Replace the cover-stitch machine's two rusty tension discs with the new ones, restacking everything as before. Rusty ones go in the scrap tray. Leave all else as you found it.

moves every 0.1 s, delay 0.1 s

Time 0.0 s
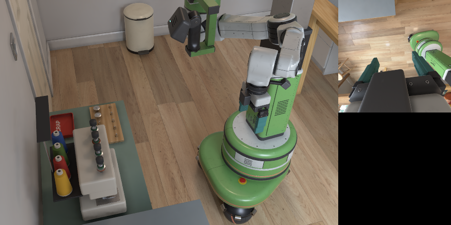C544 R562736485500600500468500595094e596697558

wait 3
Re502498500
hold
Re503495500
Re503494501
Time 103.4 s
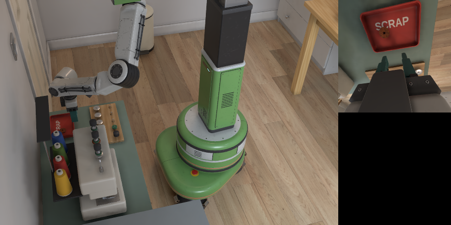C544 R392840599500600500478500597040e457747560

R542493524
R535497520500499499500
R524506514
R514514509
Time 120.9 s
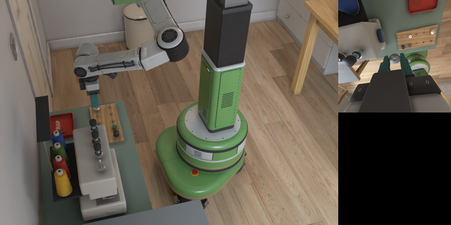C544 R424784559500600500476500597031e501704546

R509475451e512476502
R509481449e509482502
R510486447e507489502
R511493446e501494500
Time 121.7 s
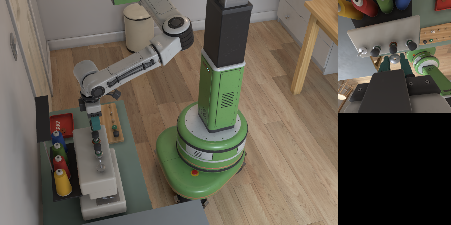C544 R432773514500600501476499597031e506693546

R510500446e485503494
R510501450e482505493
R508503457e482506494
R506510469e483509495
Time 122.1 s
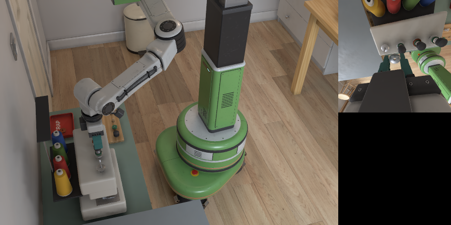C544 R436773492500600501476499597031e499695543

R503517482e486511496
R501519492
R500515498
R500508500
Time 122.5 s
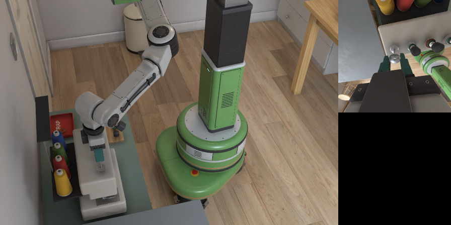C544 R437779485500600500476500597031e493699542

hold
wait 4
R499501500
R499504500
R500506501
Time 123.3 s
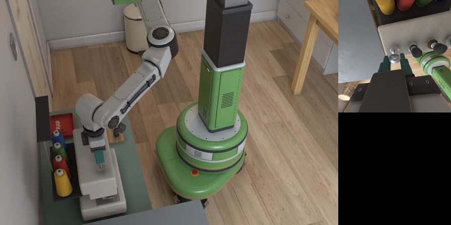C544 R437781485500600500476500597031e493701542

R501507501
R501510500
R500514500
R500517500
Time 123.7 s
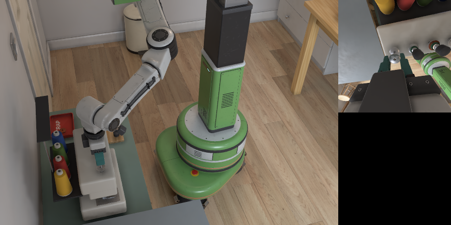C544 R437784485500600500476500597031e492703542

R500518500
R500516500
R500513501
R500506500
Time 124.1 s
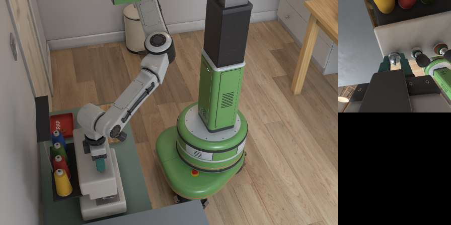C544 R437792485500600500476500597031e490707543

R500502500
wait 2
R500500500500500500510
R500500500500500500509
hold
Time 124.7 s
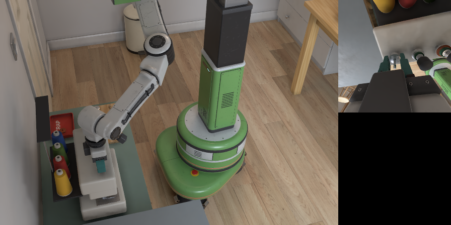C544 R437793485500600500476500597031e490709543

hold
hold
hold
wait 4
R500494500500500500494
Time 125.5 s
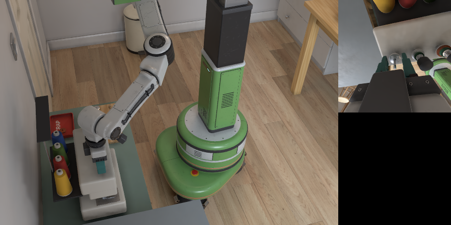C544 R437793485500600500476500597040e490709543

R500487500e504488499
R500475500500500500494
R501467501
R502467506500500500496
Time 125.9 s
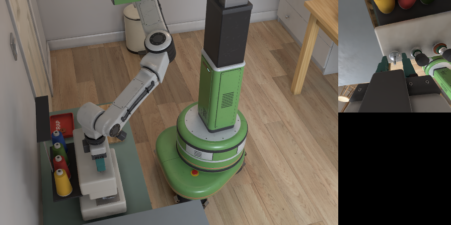C544 R437788485500600500476500597037e491704542

R503473513
R504483525
R506492537e528490510
R509497546e532490513
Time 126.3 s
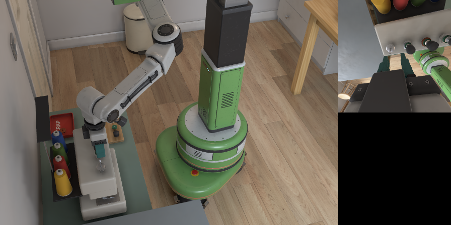C544 R438777491500600500476501597034e498698544

R510499551
R510501554
R510502554
R509505554e524497515
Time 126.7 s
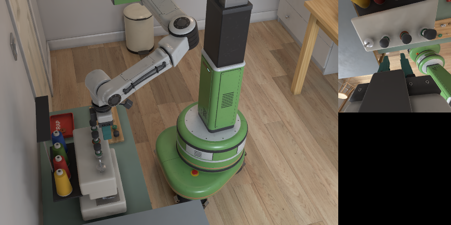C544 R442776511500600499476501597033e512695550

R507509554e521499514
R504515553e516506512
R501520551e510512509
R499525548e504517506
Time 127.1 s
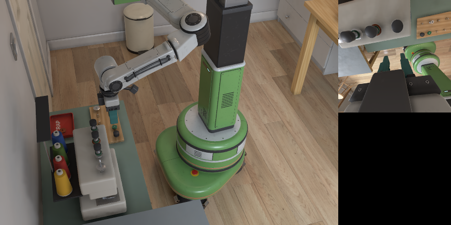C544 R445780534500600499476501597033e521695556

R498529545e502521505
R495533542e498527504
R493537539e494529502
R492539537
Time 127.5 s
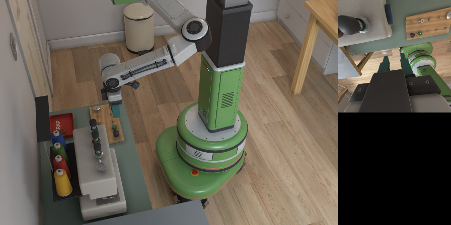C544 R445792553500600500476501597033e522705558

R492540535
R491540534
R491540534
R491540535
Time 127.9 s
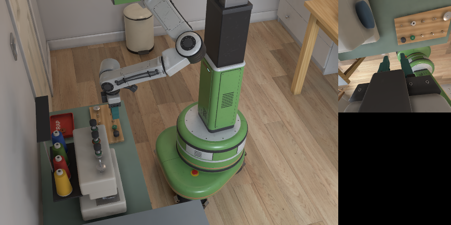C544 R441809569500600500476500597033e517719559

R491540535
R491540534
R492540531
R494539523
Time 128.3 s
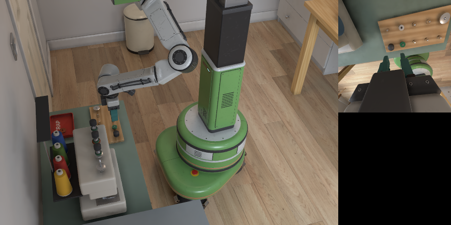C544 R437827583500600500476500597033e510734564

R497536514
R499527506
R500516502
R500507499
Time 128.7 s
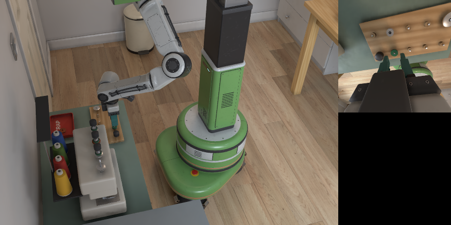C544 R436842590501600500476500597033e505744568

hold
hold
hold
hold
R500505500
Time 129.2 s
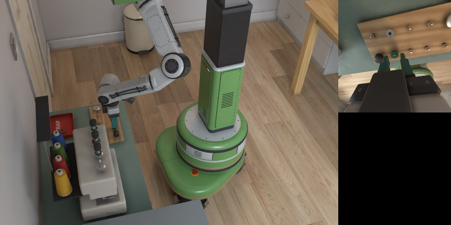C544 R436844590500600500476500597033e505744569

R500510500
R499513500
R500512499
R500507500
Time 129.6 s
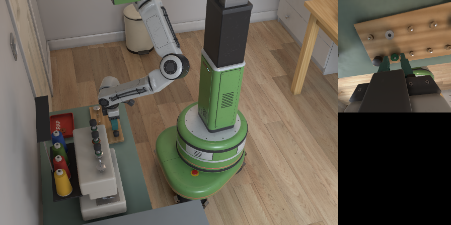C544 R435848590500600500476500597033e504746569

R500502500
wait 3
R500500500500500500494
hold
R500500501500500500494
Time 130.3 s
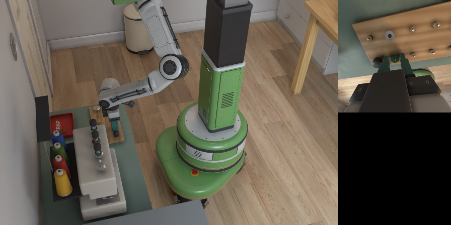C544 R436849590500600500476500597033e503747570

hold
R500499500500500500494
hold
R500500500500500500494
Re503502504
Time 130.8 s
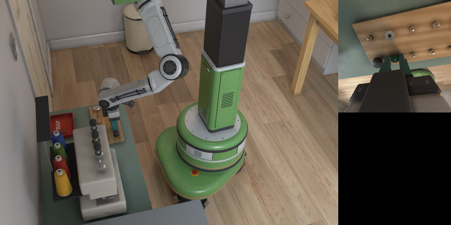C544 R436849590500600500476500597027e503747570

hold
R500500500500500500494
hold
R500500500500500500494
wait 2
R500494500
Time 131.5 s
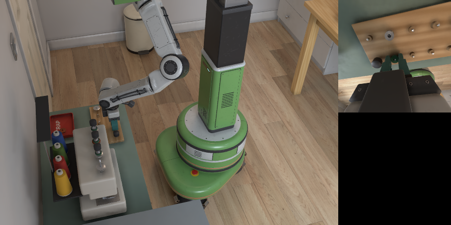C544 R436849590500600500476500597023e504747571

R500486499
R500474498
R500463495
R501454488
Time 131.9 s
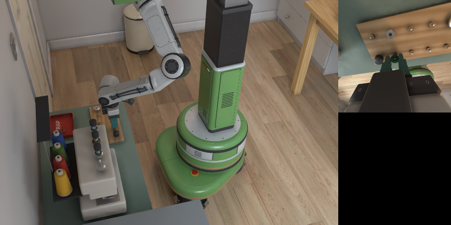C544 R435843590500600500476500597023e505745569

R501450481
R501451473
R500454468
R500456464
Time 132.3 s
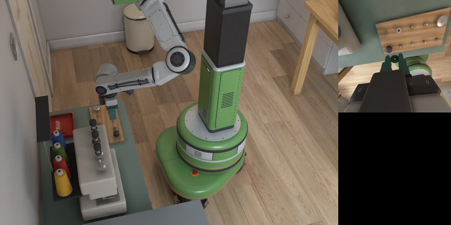C544 R436823582500600500476500597023e510733562

R501457463
R501458462
R501458462
R500458462
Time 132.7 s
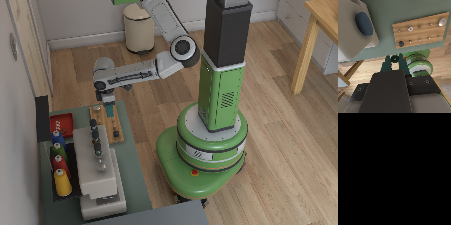C544 R436805567500600500476500597023e513718557

R501459462
R501461460
R501464457
R501468454
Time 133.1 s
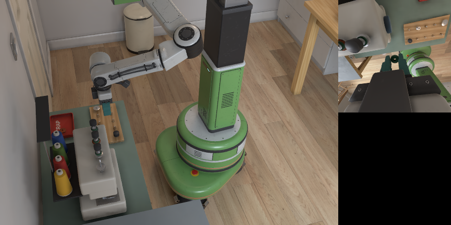C544 R436787550500600500476500597023e515705553

R501472451
R501478449
R501484447
R501490445
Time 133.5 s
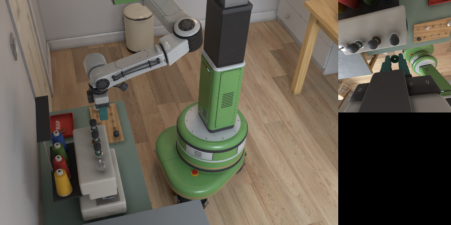C544 R436775529500600500476500597023e514698551

R501494444e483496490
R501497444e478497488
R501499445e475502488
R501501449e474504489
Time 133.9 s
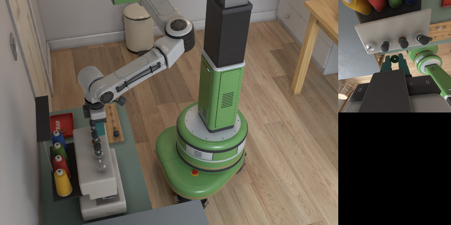C544 R437772506500600501476499597023e506696547

R501503456e476503491
R501510469
R500518481
R500519491
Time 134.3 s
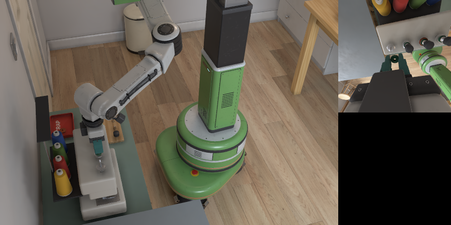C544 R437773487500600501476499597023e495698543

R500516498
hold
R500503501
hold
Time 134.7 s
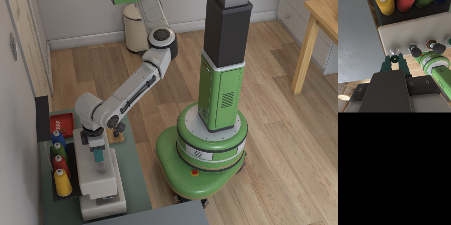C544 R437780485500600500476500597023e493702542

hold
hold
R500502500
R500505500
R500507500
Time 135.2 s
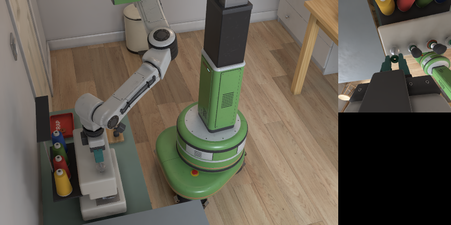C544 R437781485500600500476500597023e493703542

R500508500
R500509500
R500511500
R500515501
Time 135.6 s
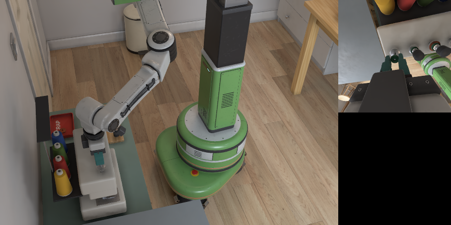C544 R437784485500600500476500597023e492705543

R500517501
R500514500
R500510500e497503500
R500505500
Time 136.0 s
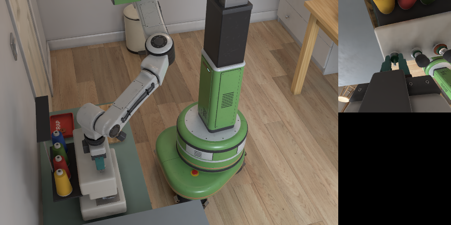C544 R437791485500600500476500597023e490709543

hold
hold
R501500500500500500510
R501500500500500500509
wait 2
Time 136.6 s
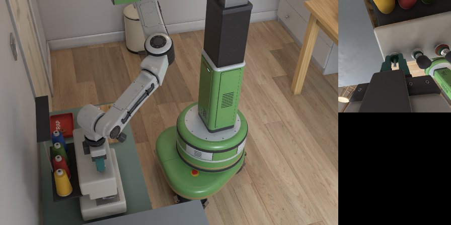C544 R437792485500600500476500597023e490709543

hold
hold
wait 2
R500494501500500500494
R500486501
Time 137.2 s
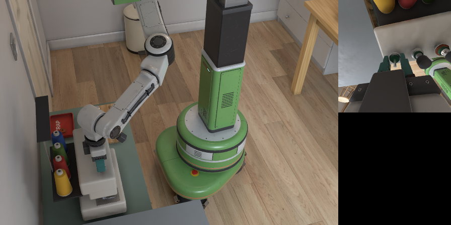C544 R437792485500600500476500597032e490709543

R500475500
R499468502
R498469509
R497477518e514484502
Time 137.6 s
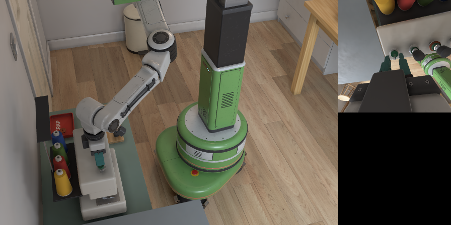C544 R437783485500600500476500597026e493704543

R495487531e519487505
R493495543e521492507
R491499550
R491500553
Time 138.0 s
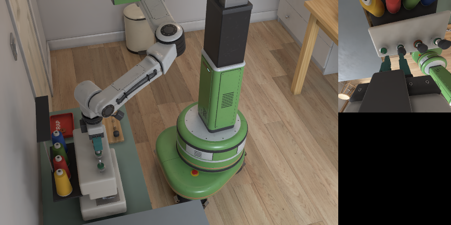C544 R435776498500600500476501597026e500699544

R490500555
R490500556e510499505
R490500555e509498504
R491500555e504499502
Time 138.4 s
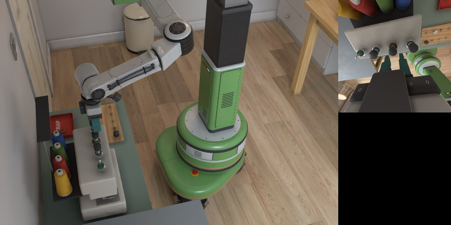C544 R431776520500600499476501597026e507699547

R491501555
R490502555
R490508554
R491515552
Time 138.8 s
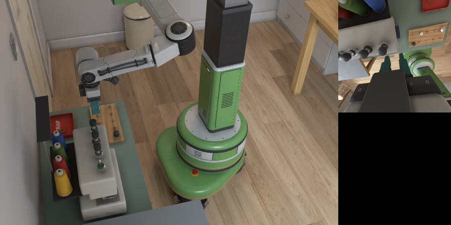C544 R427777544500600499476501597026e507700548

R492523549e487520498
R492531544e484524498
R493538538
R494543532
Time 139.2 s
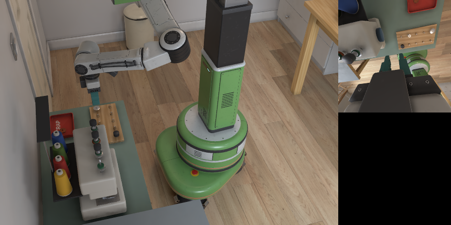C544 R424786565500600500476500597026e502708547

R496547526
R497550522
R497551520
R497551519
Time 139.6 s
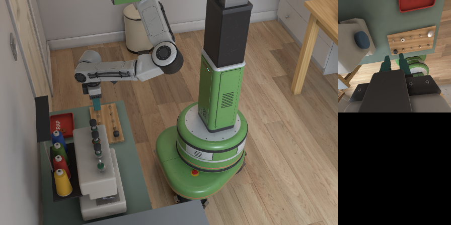C544 R422806577500600500476500597026e496723550

R497552518
R497551517
R498546512
R499540507
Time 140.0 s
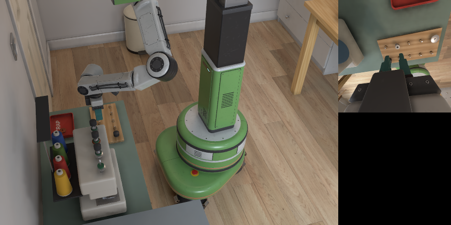C544 R421829584501600500476500597026e491737556

R500529503
R500518501
R500508499
hold
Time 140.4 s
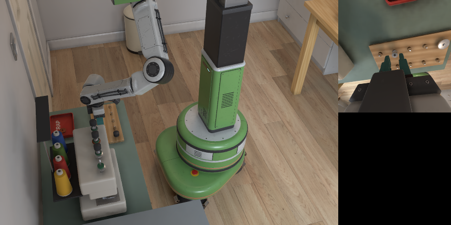C544 R420842586501600500476500597026e488744560

hold
hold
R500499500
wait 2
R499502501
R498506501
R498511501
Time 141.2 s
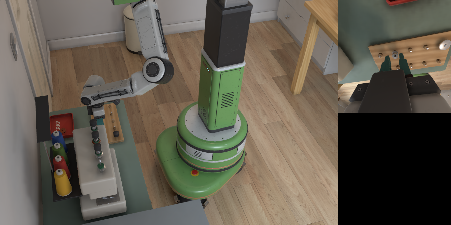C544 R420843586500600500476500597026e488744560

R499514500
R500512500
R500509500
hold
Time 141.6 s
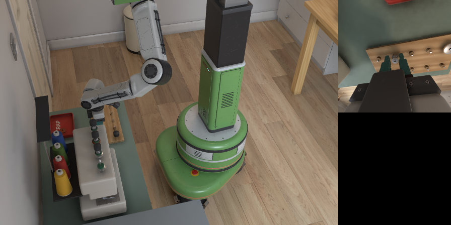C544 R420848586500600500476500597026e486746562

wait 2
R500500500500500500494
hold
R500500500500500500494
hold
